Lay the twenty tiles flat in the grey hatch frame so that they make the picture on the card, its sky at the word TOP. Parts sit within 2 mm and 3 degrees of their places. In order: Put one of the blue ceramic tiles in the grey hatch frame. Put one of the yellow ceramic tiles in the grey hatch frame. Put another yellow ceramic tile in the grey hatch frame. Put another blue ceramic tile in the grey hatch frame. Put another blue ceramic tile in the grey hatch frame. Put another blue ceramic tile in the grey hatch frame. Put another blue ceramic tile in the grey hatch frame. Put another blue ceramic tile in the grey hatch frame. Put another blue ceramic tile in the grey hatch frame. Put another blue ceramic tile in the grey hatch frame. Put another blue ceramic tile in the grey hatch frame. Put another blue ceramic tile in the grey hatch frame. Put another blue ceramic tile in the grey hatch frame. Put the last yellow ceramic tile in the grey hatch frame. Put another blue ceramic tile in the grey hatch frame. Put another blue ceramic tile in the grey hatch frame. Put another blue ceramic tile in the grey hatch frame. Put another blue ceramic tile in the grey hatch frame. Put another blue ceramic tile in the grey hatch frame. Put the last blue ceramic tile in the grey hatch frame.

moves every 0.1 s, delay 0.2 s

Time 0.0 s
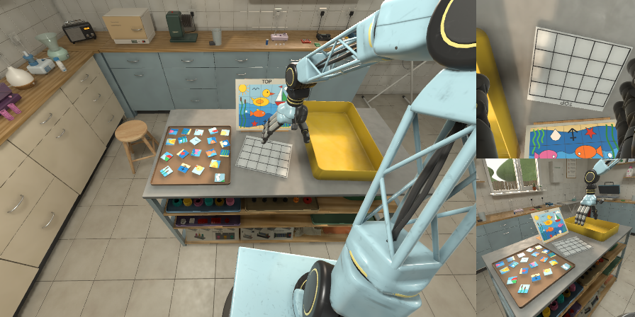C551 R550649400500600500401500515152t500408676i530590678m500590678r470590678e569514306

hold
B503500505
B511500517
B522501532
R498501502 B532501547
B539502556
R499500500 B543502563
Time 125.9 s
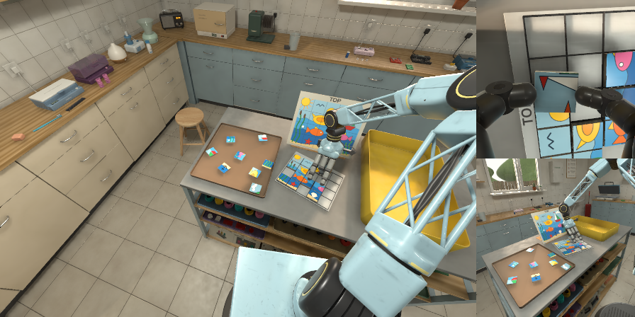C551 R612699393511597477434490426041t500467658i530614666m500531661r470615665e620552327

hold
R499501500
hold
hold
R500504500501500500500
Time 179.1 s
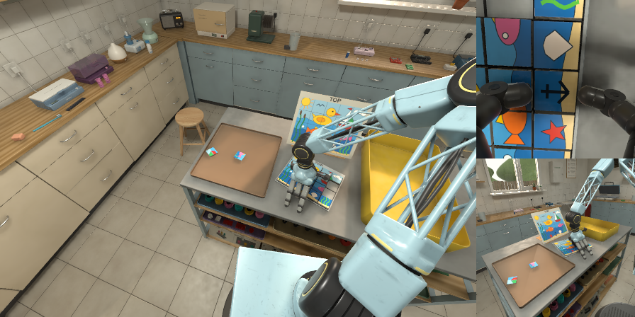C551 R579706367522597488439504421050t500462658i530618663m500535662r470617663e617548327

R478481511499502500500i500506495r500505496e492496503
R464485520499503500500i500505496r500505496e487503515
R453491526499503501500t500501499i500505496r500504496
R444497530498504501500i500503497
R439500531498504501500i500503497e472521538
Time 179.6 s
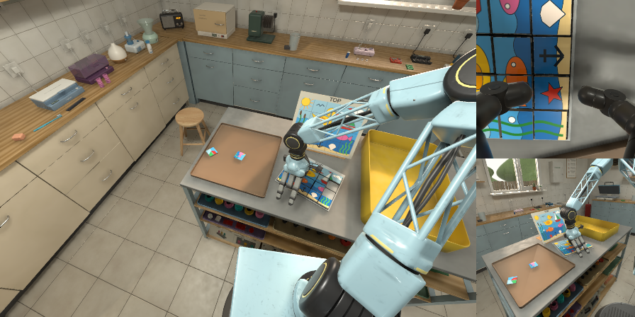C551 R567697374521597486437503423050t500462660i530621660m500535662r470623658e612546328

R439500532499504502500i500503497e471523536
R440500532499504502500i500505496r500503497e468522534
R439500532499505501500r500503497e465523533
R438501532500505501500i500503497r500506495e464524531
R439501532500504502500
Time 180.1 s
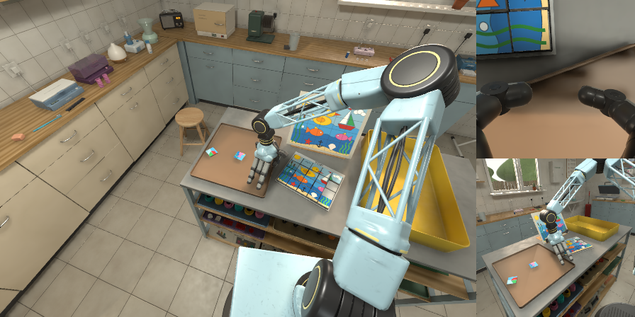C551 R535697391517597482431499428049t500463659i530623658m500535662r470618662e597557347

R440500532500504502500
R440500532500504502500
R439500532499504502500e458529522
R440500532500504502500e456531521
R440500532500504502500e453530518
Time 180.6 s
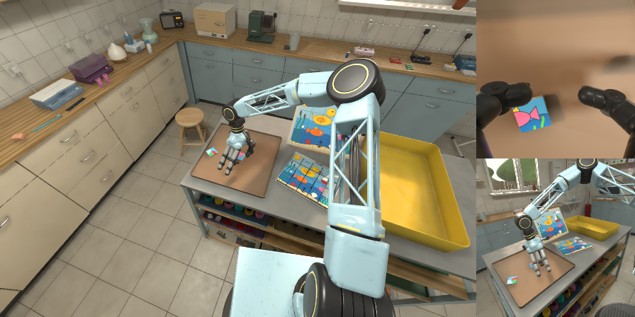C551 R502697409513597478425495434050t500463659i530625657m500535662r470624657e575570363

R441500531500504502500e451529514
R446502529500504501500e452531511
R456505524501503501500
R466508518501502501500
R479511512501502501500
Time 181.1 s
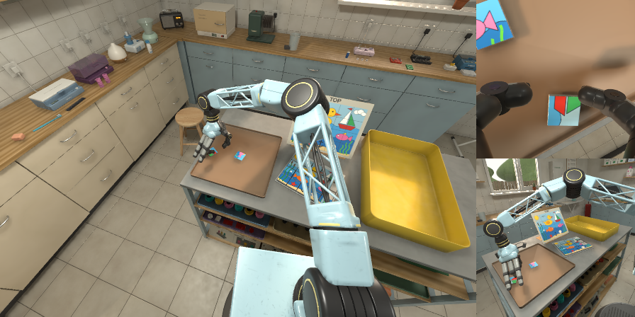C551 R471697426509596475420492440050t500463659i530625657m500535662r470624657e549587372

R490513507
R498509503
hold
hold
hold
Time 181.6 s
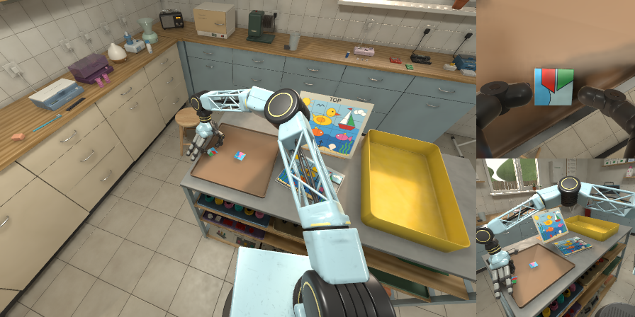C551 R463703430508596475419492442050t500463659i530625657m500535662r470624657e538597374

hold
hold
R500505500
R501511500
R501512500
R501507500t500502499m500499498
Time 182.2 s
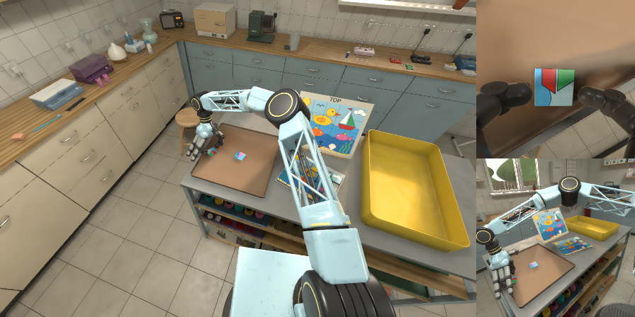C551 R463704430508597475419492442050t500463659i530625657m500535662r470624657e538597374

R500503500t500505499m500495498
R500502500m500495499
Rm500495500
Rt500503500m500496500
Ri500499501m500499500
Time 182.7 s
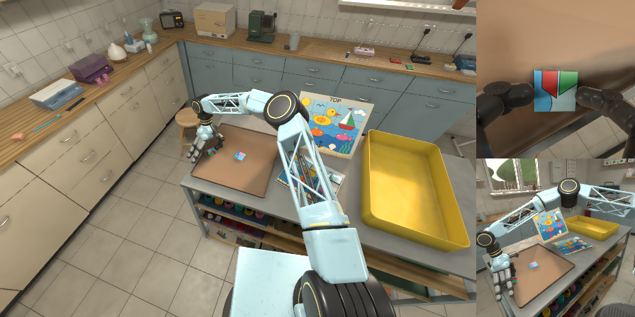C551 R463707430508597475419492442042t500466658i530625657m500531660r470624657e538599375

Rt500503500i500496504m500498499r500498502
Rt500503499i500494505r500497503
Rr500496503
hold
R500495500i500497503r500498502
R501489499r500496503
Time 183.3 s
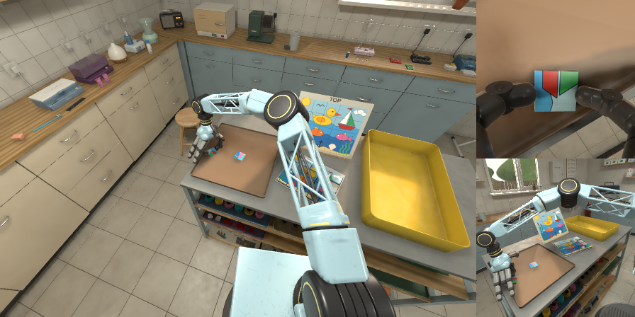C551 R463707430508597475419492442041t500467658i530619662m500532661r470620661e538599375

R507482497500503500500
R516478495500508500500i500501499r500498502e525480496
R532480490500516501500r500499501
R547486484500524501500
R558493480500530501500r500501499
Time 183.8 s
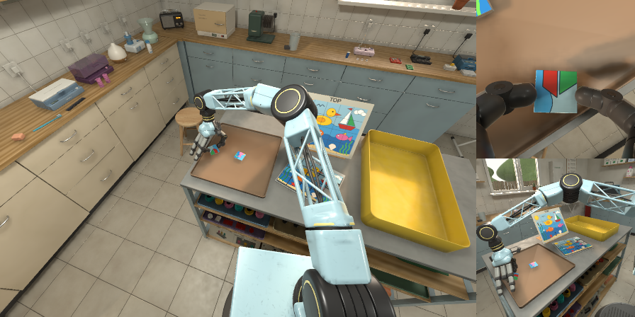C551 R468700429506597476414492449041t500467658i530617664m500532661r470618663e543593374

R563497478499533501500e565466482
R565499477499534501500e564468478
R566499476499534501500e560467473
R566499476499534501500e555467468
R566499476499534501500e550468465
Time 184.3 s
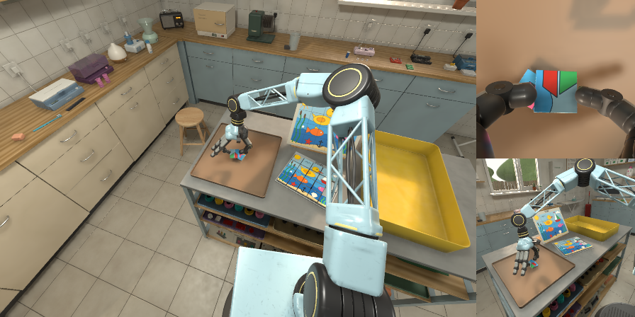C551 R499697417491597478400491504041t500467658i530616664m500532661r470616665e574574365

R565500476499534501500e544469463
R564499476499533501500e539470462
R565500476499533500500e534471460
R565500476499533500500e530472459
R564500476499533500500e525474460
